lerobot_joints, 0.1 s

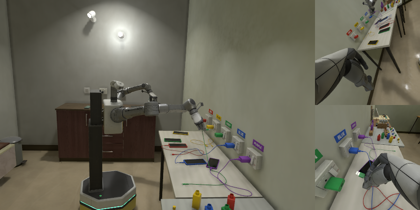R joints 95 84 -93 94 67 -89 151, 695 -598 198, 53 -6 -84, -33 -94 -14, 0, tips 19 45 123, 19 60 124, 7 49 67, -12 47 60. L joints 51 95 -25 112 124 -69 -24, 541 371 203, 4 -7 -100, -50 86 -8, 12, tips 16 -31 123, 18 -70 124, 7 -47 80, -11 -43 71. Torso joints 517. Base. Camera -117 -2003 690, 28 94 -19, 96 -28 4
{"right_j1.pos": 95.5, "right_j2.pos": 84.3, "right_j3.pos": -93.4, "right_j4.pos": 93.7, "right_j5.pos": 66.9, "right_j6.pos": -88.7, "right_j7.pos": 150.7, "right_grip.pos": 0, "right_thumb_x.pos": 18.7, "right_thumb_y.pos": 45.4, "right_thumb_z.pos": 122.9, "right_index_x.pos": 19.1, "right_index_y.pos": 59.9, "right_index_z.pos": 123.6, "right_middle_x.pos": 6.6, "right_middle_y.pos": 48.7, "right_middle_z.pos": 67.3, "right_ring_x.pos": -11.6, "right_ring_y.pos": 47.0, "right_ring_z.pos": 60.4, "left_j1.pos": 50.8, "left_j2.pos": 94.7, "left_j3.pos": -24.5, "left_j4.pos": 112.2, "left_j5.pos": 124.5, "left_j6.pos": -69.4, "left_j7.pos": -23.8, "left_grip.pos": 11, "left_thumb_x.pos": 16.4, "left_thumb_y.pos": -30.9, "left_thumb_z.pos": 122.5, "left_index_x.pos": 18.1, "left_index_y.pos": -70.5, "left_index_z.pos": 123.8, "left_middle_x.pos": 6.5, "left_middle_y.pos": -47.0, "left_middle_z.pos": 79.8, "left_ring_x.pos": -10.7, "left_ring_y.pos": -43.4, "left_ring_z.pos": 71.1, "t1.pos": 516.6, "forward.pos": 0.0, "left.pos": 0.0, "turn_left.pos": 0.0}

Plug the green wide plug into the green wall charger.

{"right_j1.pos": 95.5, "right_j2.pos": 84.4, "right_j3.pos": -93.4, "right_j4.pos": 93.8, "right_j5.pos": 66.9, "right_j6.pos": -88.7, "right_j7.pos": 150.7, "right_grip.pos": 0, "right_thumb_x.pos": 22.7, "right_thumb_y.pos": 78.2, "right_thumb_z.pos": 101.7, "right_index_x.pos": 27.3, "right_index_y.pos": 28.7, "right_index_z.pos": 97.5, "right_middle_x.pos": 6.6, "right_middle_y.pos": 48.8, "right_middle_z.pos": 67.2, "right_ring_x.pos": -11.1, "right_ring_y.pos": 46.5, "right_ring_z.pos": 60.8, "left_j1.pos": 50.7, "left_j2.pos": 94.8, "left_j3.pos": -24.5, "left_j4.pos": 112.4, "left_j5.pos": 124.5, "left_j6.pos": -69.3, "left_j7.pos": -23.7, "left_grip.pos": 11, "left_thumb_x.pos": 16.4, "left_thumb_y.pos": -30.9, "left_thumb_z.pos": 122.5, "left_index_x.pos": 18.0, "left_index_y.pos": -69.8, "left_index_z.pos": 123.9, "left_middle_x.pos": 6.3, "left_middle_y.pos": -46.8, "left_middle_z.pos": 79.8, "left_ring_x.pos": -10.7, "left_ring_y.pos": -43.4, "left_ring_z.pos": 71.2, "t1.pos": 516.7, "forward.pos": 8.7, "left.pos": 9.3, "turn_left.pos": -0.5}
